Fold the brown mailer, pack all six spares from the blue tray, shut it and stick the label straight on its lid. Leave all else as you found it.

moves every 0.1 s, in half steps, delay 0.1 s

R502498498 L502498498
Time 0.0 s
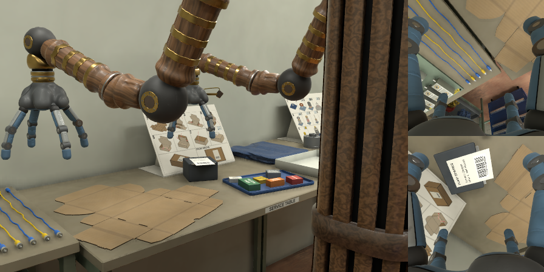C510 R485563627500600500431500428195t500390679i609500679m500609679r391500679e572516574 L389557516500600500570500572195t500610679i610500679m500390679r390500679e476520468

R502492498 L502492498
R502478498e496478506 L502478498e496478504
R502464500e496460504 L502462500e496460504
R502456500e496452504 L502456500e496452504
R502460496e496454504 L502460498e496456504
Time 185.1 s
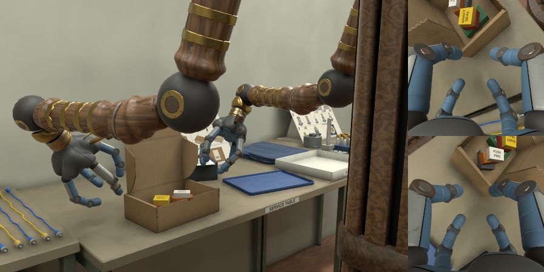C510 R504582574456578455427499568070t500456679i545500679m500545679r455500679e588516515 L432582506546575548571501430074t500547679i547500679m500453679r453500679e491517421

R463498482494508504500 L526502532
R484498465 L539498514
R489496457 L541496511
R484496463 L537496514
R483500475 L525498518
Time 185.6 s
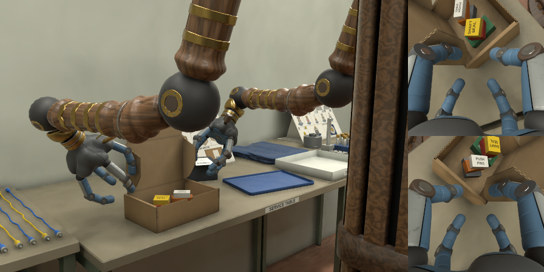C510 R496582568452575454431500572070t500456679i544500679m500545679r455500679e586516514 L440582514548575546570500428074t500547679i547500679m500453679r453500679e492517423

R487500487i501501500 L513500515
R492500496 L506500506
R504500506 L494500496i500499500
R524498532 L469498478
R545494549504498500500 L452486463
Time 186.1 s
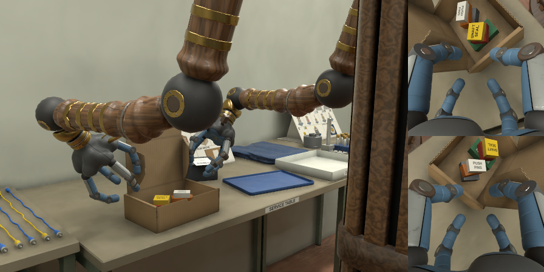C510 R494582567452575453430500572070t500456679i545500679m500545679r455500679e586516513 L441582515548574546570500428074t500547679i547500679m500453679r453500679e493518423

R570490538512494495500 L462452458
R591486522521488489500 L480420463500498502500
R597482514525486485500i500499500 L492408471500494504500
R597480514525486485500 L495414482500486508500
R597482514523488485500 L498434502501478512500
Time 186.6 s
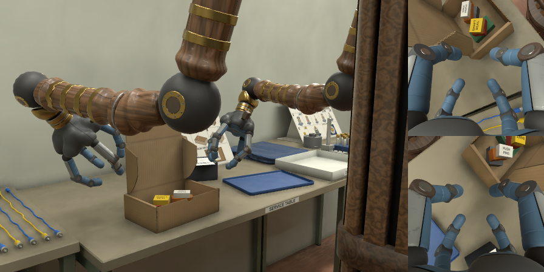C510 R515579576461584463425494566070t500456679i545500679m500545679r455500679e592518511 L433566506544576549573502431074t500547679i547500679m500453679r453500679e492518421

R583486515521488487500 L499450518501472514500
R548492509 L499456522501470516500
R514498501 L501454522501470518500
L501454522501470518500
L501456522501470516500
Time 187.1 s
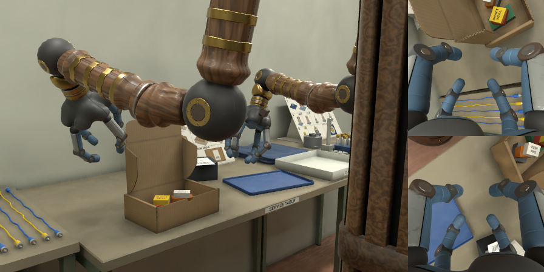C510 R530577579469590471420492560070t500456679i545500679m500545679r455500679e597519505 L431552511518580557587514453074t500547679i547499679m500453679r453500679e502520416

L501456520501470516500
L501454520503468518500
L501456522503468518500
L501456522501470518500
L501456522501470518500
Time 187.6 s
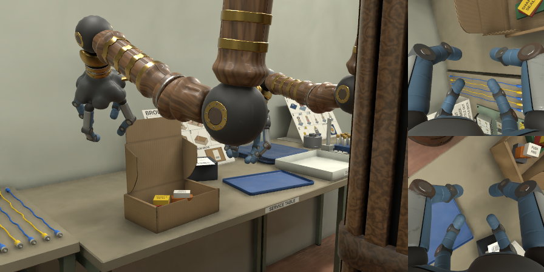C510 R530577578470591470420493560070t500456679i545500679m500545679r455500679e597519506 L429540517487580558594529480074t500547679i547499679m500453679r453500679e511521412

L499456522501470518500
L501456524501470518500
L506458528501470518500
L520466541501474516500
L537478556501482512500
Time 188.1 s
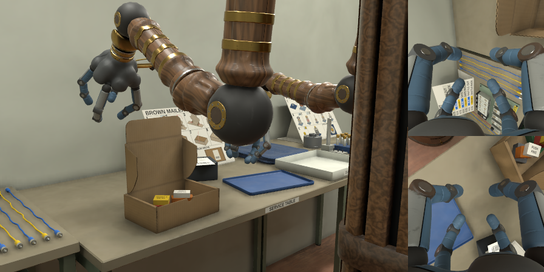C510 R530577579470591470420493560070t500456679i545500679m500545679r455500679e597519506 L429529525459576551590544506074t500547679i547499679m500453679r453500679e513522413

L552492569
L562502576500498502500
L565506578
L566508576
L566506574
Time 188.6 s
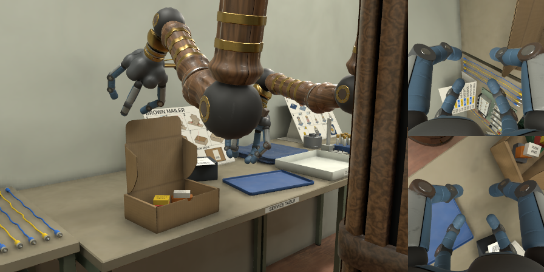C510 R530577579470591470420493560070t500456679i545500679m500545679r455500679e597519506 L444528545453574548587547512074t500547679i547499679m500453679r453500679e510520421

L556504566
L532502536
hold
hold
hold
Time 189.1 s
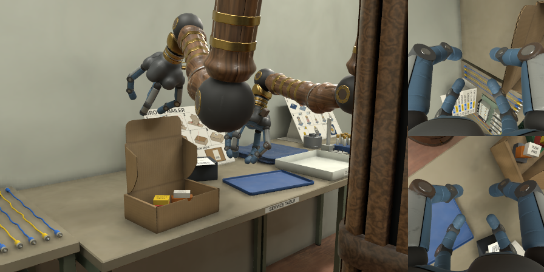C510 R530577579470591470420493560070t500456679i545500679m500545679r455500679e597519505 L453529556453574548587548512074t500547679i547499679m500453679r453500679e507519429

hold
hold
L500498496
hold
hold
L500508494
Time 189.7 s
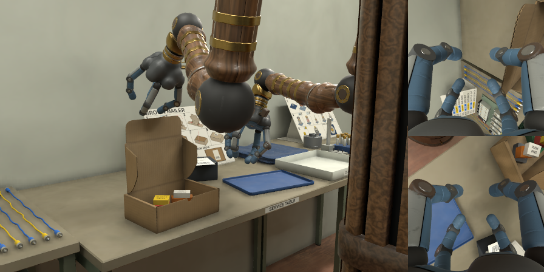C510 R530577579470591470420493560070t500456679i545500679m500545679r455500679e597519506 L453529556453574548587547512074t500547679i547499679m500453679r453500679e507519429

L502520492
L507522488
L513516483
L517512479
L519514477
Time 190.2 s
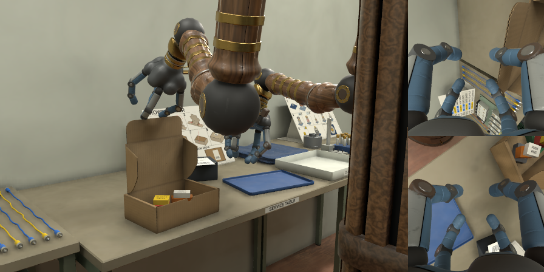C510 R530577579470591470420493560070t500456679i545500679m500545679r455500679e597519506 L455533554453574548587547512073t500546679i547499679m500453679r456498678e509520426

L524518473t500502500r497503501
L528522468r496504502
L530524468t500504501r494506502
L528526470t500505502r493507503
L522526475t500506502r492508503
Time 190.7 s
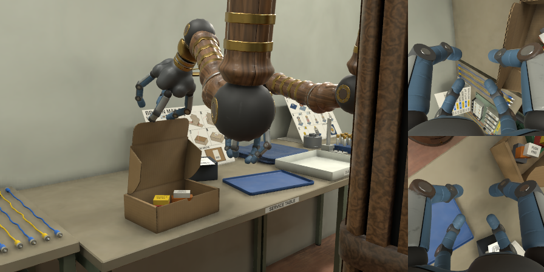C510 R530577578469590470420493560070t500456679i545500679m500545679r455500679e597519506 L462534546453575548587547512070t500543677i547499679m500453679r458496677e514521419

L515526481t500506502r491508503
L511524485504500502500r490508503
L509524489506500504500r489508503
L509526491513502509500r488508503
L509528489519502513500t500501500
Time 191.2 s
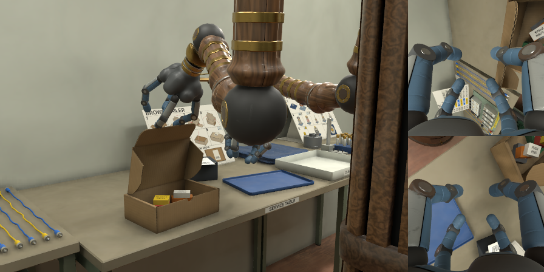C510 R530577579469591470420493560070t500456679i545500679m500545679r455500679e597519506 L466538542451573547586549512076t500549680i547499679m500453679r455500679e518522413

L513530483523500517500t500498500
L515530479525500520500t500497499
L513532483519502515500r496501500
L507532490r497500500
L504538492496502494500r497499501
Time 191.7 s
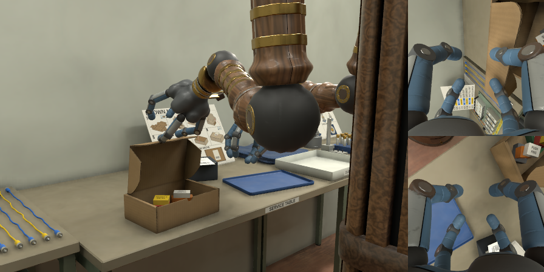C510 R530577578469591470420493560070t500456679i545500679m500545679r455500679e597519506 L469545539443559557579558520074t500547679i547499679m500453679r451503679e527521398

L504542492483500481500r497500501
L502534494477500475500r497500501
L502526496475500474500
L502522496473500474500r496501501
L500518496472500472500t500501501
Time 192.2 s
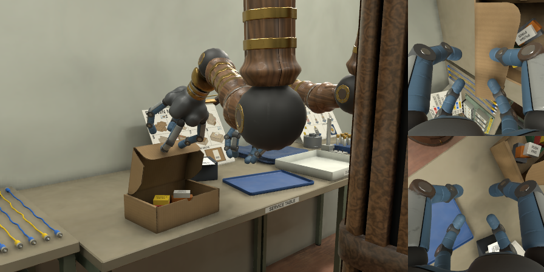C510 R530577579470591470420493560070t500456679i545500679m500545679r455500679e597519506 L471554538455576546588546511073t500546678i547499679m500453679r453500679e524522404

L500518496474500472500
L500518496474500472500r497501501
L498518498472500472500t500502500
L498520500472500472500r498500501
L498522500474500472500
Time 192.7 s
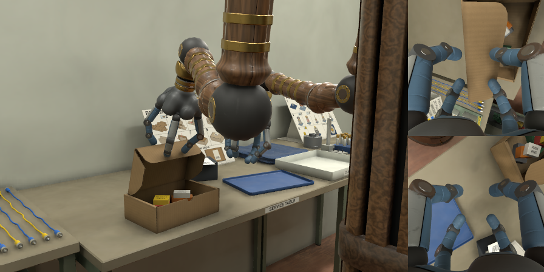C510 R530577579470591470420493560070t500456679i545500679m500545679r455500679e597519506 L472559536476594524597525502074t500547679i547499679m500453679r452501679e513521420

L498526496475500474500r499500501
L505534490485500483500t500499500
L511544485i500501500
L515548481r500499500
L513544485504500502500r501499500
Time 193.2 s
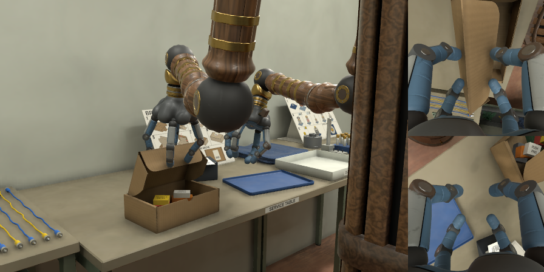C510 R530577579470591470420493560070t500456679i545500679m500545679r455500679e597519505 L474568534490599509599510499074t500547679i547499679m501453679r451502680e507519429

L507528490r502498499
Lm499501499
Lm498501499r503498499
hold
Li499502500m498501500
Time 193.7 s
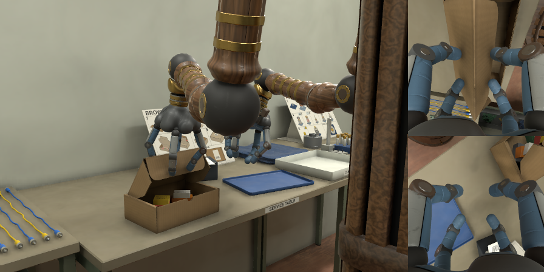C510 R530577579470591470420493560070t500456679i545500679m500545679r455500679e597519506 L475573533489599511599511499075t500547679i547499679m501453678r451501679e509520426

Lr504498499
R496500500504506502500t500505500i495500500m500494500r505500500 L502508496504500502500
R488502507508520506500t500510500i489500500m500489500r510500500 L509524491509500509500m498501500
R481502511511530511500t500503500i497500499m500497499r502500500 L515534483515502517500i498501500r504498499
R479502511513534513500t500509497i486500495m500486495r514500495 L519534479521502521500t500499500
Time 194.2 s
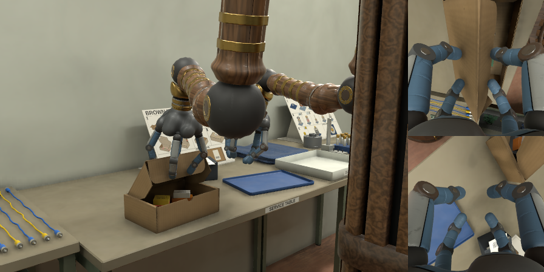C510 R528578580464590477427488567056t500462679i538500679m500538679r461500679e598520504 L476576533485598516599516500075t500547679i547500679m500453679r452500679e511520423

R479504511513534513500t500503500i496500500m500496500r503500500 L519534477523500521500m498502500r504499499
R479504513513534513500t500503501i498500501r502500501 L519536477523500521500
R477504513515534513500t500499501i503500502m500503502 L517536479525500524500
R477504513515536513500t500509497i487500495m500487495r513500495 L517534479525500524500i496503500r504499500
R477506511513536513500t500501500i499500500m500499500r501500500 L517524481m496503500
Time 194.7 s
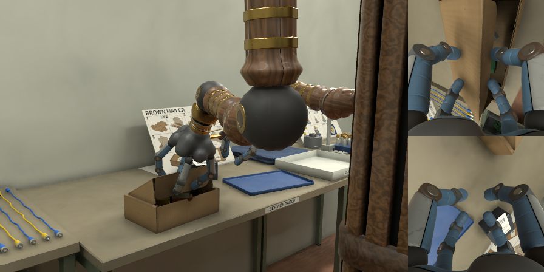C510 R521579585451587501453472584047t500466678i534500678m500533679r466500678e605522493 L480584528465587536593535505076t500547679i549499680m501452679r453500679e524522403

R477504511515534513500t500503499i495500498m500495498r505500498 L511510487494500496500i495504499m496504500
R475504513515534513500t500496502i506500503m500506503r495500503 L504500494479500481500m496505499r504498499
R475506513513534513500m500504502 L502502496473500474500i495503498
R475506513515534513500 L504508494472502472500i495503498
R477506511515536511500 L506514492472502472500i495503498
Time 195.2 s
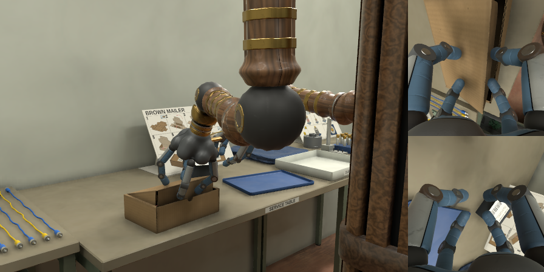C510 R515581590447580528485459590045t500468679i532500679m500532679r468500679e610522485 L482587526474593526596526502076t500547679i548500679m500452680r454501679e524522404

R477504511515536513500 L509518491473500474500m497505498r503497498
R477504511515534513500 L506524492475500476500
R477506513515534513500 L502522494481500481500m499503499
R475508515515534513500 L500514496491500489500m501499500r498502501
R475512519517532513500 Lt500501500i500501500m502497501r496503503
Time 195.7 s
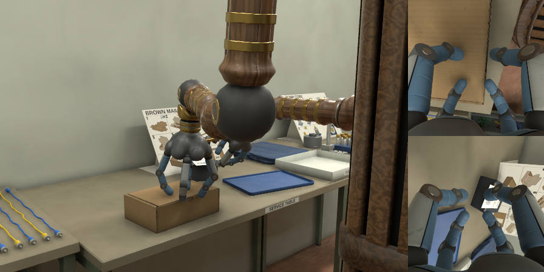C510 R508582595452569554519448583046t500467679i533500679m500532679r467500679e612522480 L484591524493600507600507498070t500546679i544502678m497457678r459496676e515521418

R474518525519530513500 Li500500501m502497501r494504503
R478522529519524513500 Lm502498501r493505504
R484526529519516513500 Li501499501r492506505
R488526529517510511500 Lr490506505
R490528529515506509500 Li502498501r489507505
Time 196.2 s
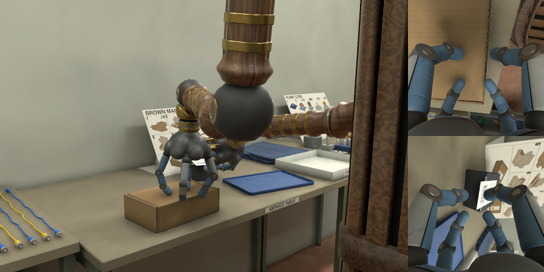C510 R503588603459553574543440567046t500467679i533500679m500532679r467500679e607522484 L484591524493600506600507498074t500547679i545502679m500454679r459496676e514521419

R490524525514504507500 Lr488507505
R495514512508502504500 Li502498500r487508505
Li502499500r486508505
L504512496i502499500r485508505
Li501500500r484508505
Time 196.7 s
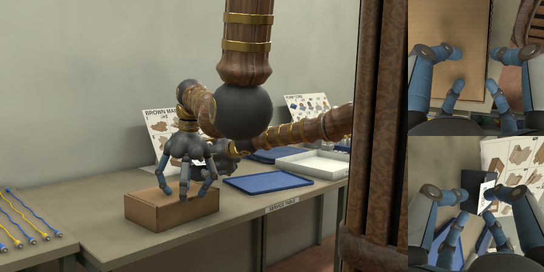C510 R501592608458545579548437561046t500467679i533500679m500532679r467500679e604522488 L483590524493600505600507498074t500547679i547500679m500454679r458499677e514521419

Lr484508505
Lr484508505
Lr483508505
R500500500500502500500t500503500i497500500m500497500r503500500 L500506494t500497500i497500500m500503500r493504504
R498502508502508500500t500505500i495500500m500495500r505500500 L489476491502498496500t500491500i491500500m500508500r504501502
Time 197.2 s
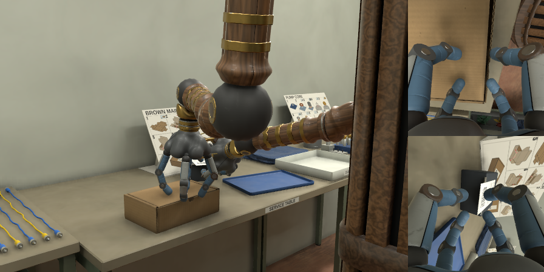C510 R502592608459545579548437561045t500467679i533500679m500532679r467500679e604522488 L484590524493600505600507498074t500547679i547500679m500454679r455500678e513521420

R493502516504514500500t500505500i495500500m500495500r505500500 L471446484500498496500t500497499i496500499m500504499r502500500
R491500519506518502500t500505500i495500500m500495500r505500500 L443446477500498496500t500490496i485500495m500515495r519498493
R491500521506520502500t500505500i495500500m500495500r505500500 L424468467498500496500t500481492i473500488m500527488r530499487
R491504519506520502500t500505500i494500500m500494500r506500500 L414480467496500496500t500498501i498500501m500502501r503499501
R493502522506518502500t500505500i494500500m500494500r506500500 L411484473t500504504i506500505m500493505r493499505
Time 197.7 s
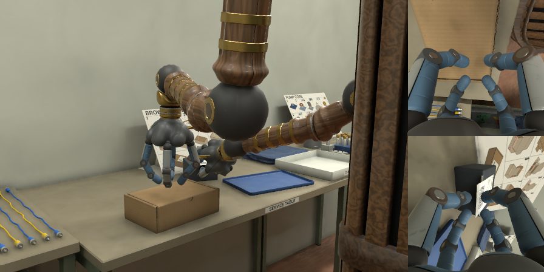C510 R500593614470541586557435551030t500476679i526500679m500525679r475500679e598521495 L470581518497600503600503498033t500529674i525500672m500476672r476501672e512521419

R495498524t500505500i494500500m500494500r506500500 L412490497496500498500t500502502i502500503m500498503r497500503
R495494522t500505500i494500500m500494500r506500500 L414496523496500498500t500488495i483500492m500517492r517500492
R497496512t500505500i494500500m500494500r506500500 L416496537496500498500t500501501i503500501m500497501r497500501
R500494504500500500500t500506499i494500499m500494499r506500499 L422498535
Rt500506499i493500499m500493499r507500499 L453498521e456484533
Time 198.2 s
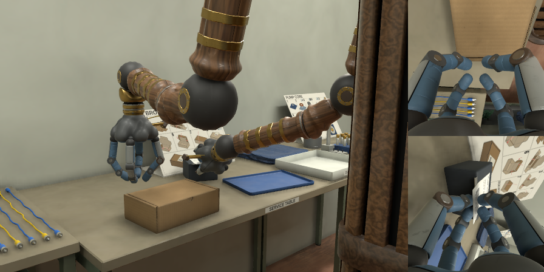C510 R498593619475539589560435546013t500483679i517500680m500516680r483500680e592519501 L446579522500600500600500498038t500531677i527500675m500473675r473500675e500518430

Rt500505500i494500499m500494499r506500499 L486498505500498500500
Rt500504501i495500500m500495500r505500500
Rt500499500i500500499m500500499r506500499
Rt500502499i496500498m500496498r504500498
Rt500511493i483500490m499483490r516500490
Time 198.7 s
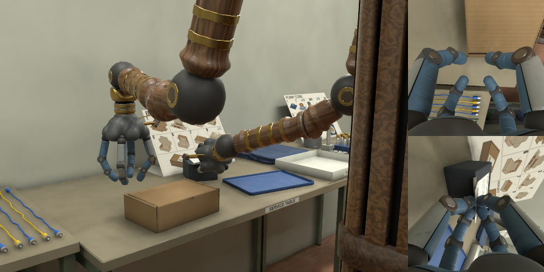C510 R498592619475539589560435546006t500487680i514500680m501513680r488500681e593520501 L442579524500600500600500499051t500536679i535500678m500465678r464500678e495516434

Rt500521488i471500481m499471481r528500480
Rt500520487i471500480m499471480r529500479
Rt500518488i474500482m500474482r527500481
Rt500520487i471500480m500471479r529500479
Rt500522485i469500477m500468476r532500476
R502494494t500524483i466500474m500465473r534500473
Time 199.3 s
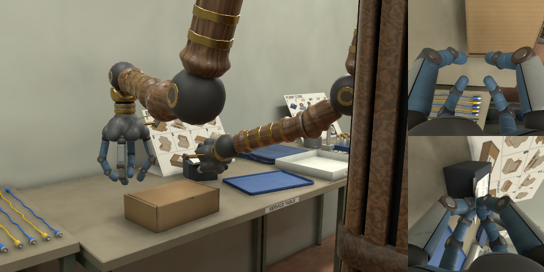C510 R498592619475539589560435546001t500490678i511500678m500510678r490500679e593520501 L442579524500600500600500499051t500536679i535500678m500465678r464500678e495516434

R505474484
R508450472t500521485i469500477m500469477r532500476
R508424460498500500500t500517490i476500484m500475484r525500483
R507412450496498498500t500519488i473500481m500472481r528500480
R496430430494492498500t500521486i469500478m500469478r531500477
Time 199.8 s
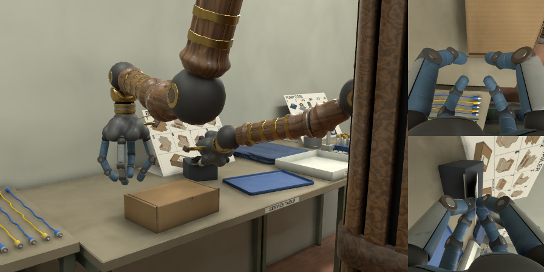C510 R499582614475540588560435547000t500490678i510500678m500510678r490500678e598521494 L442579524500600500600500499051t500536679i535500678m500465678r464500678e495516434

R485458411496488498500t500524483i466500475m500466474r535500473
R478480400498486498500
R474492396498482498500r534500473
R472496396496482498500
R474496396496482498500
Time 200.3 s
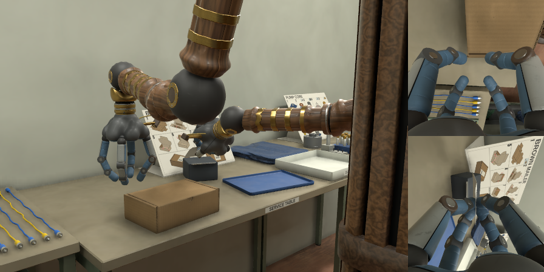C510 R495572589466545582552436557000t500490678i510500678m500510678r490500678e609522480 L442579524500600500600500499051t500536679i535500678m500465678r464500678e495516434

R472498394496482498500
R474498396496482498500
R472496396496480498500t500522485i470501478m501469477r532500476
R474498398496480498500t500518488i475501483m501474482r527500481
R474496396498482500500t500517489i476501484m501475483r525500482
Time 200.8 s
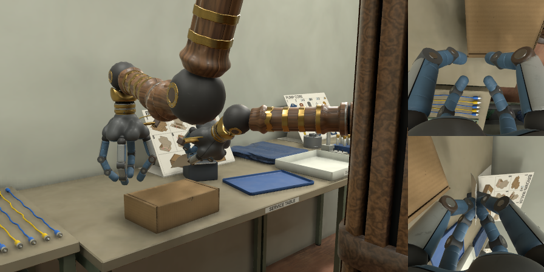C510 R487571561453549573540438567000t500490678i510500678m500510678r490500678e616521472 L442579524500600500600500499051t500536679i535500678m500465678r464500678e495516434

R474498396496482500500t500518488i475501483m501474482r527500481
R472498396496480498500i476501484m501475483r526500482
R476498406496482498500i475501483m501474482r527500481
R488498441i476501484m501475483r526500482
R497498480498496500500t500520486i473501481m501472480r529500479
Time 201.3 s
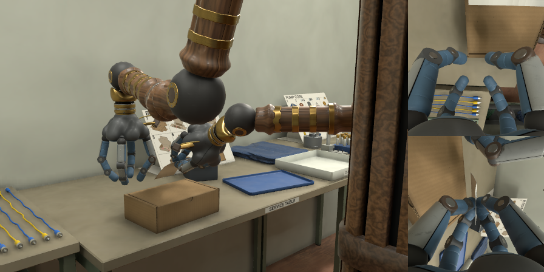C510 R479571532442553562526439575000t500490678i510500678m500510678r490500678e621520468 L442579524500600500600500499051t500536679i535500678m500465678r464500678e495516434

Rt500519488i475501483m501474482r527500481
Rt500517489i476501485m501475484r526500483
Rr526500482
Ri476501484
L504498498
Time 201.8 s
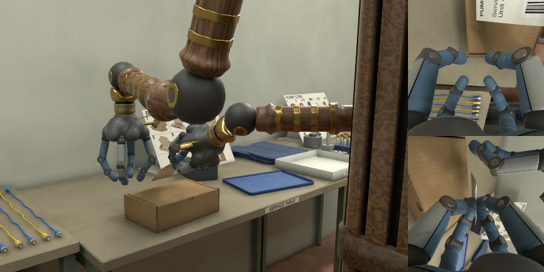C510 R478571530441553561525440576001t500490678i510500679m500510679r490500679e621520468 L442579524500600500600500499051t500536679i535500678m500465678r464500678e494516434

hold
L504498500
hold
hold
hold
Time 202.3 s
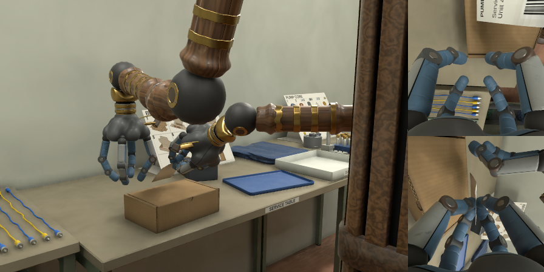C510 R478571530441553561525440576001t500490678i510500679m500510679r490500679e621520468 L442579524500600500600500499051t500536679i535500678m500465678r464500678e495516434

R502522502
R502542504 L504498502
R504542502498502498500 L521502523
R506534496494500496500t500520486i473501481m501472480r529500478 L537508544
R508530494492500494500t500518488i477501484m501475483r526500481 L547510555500502502500
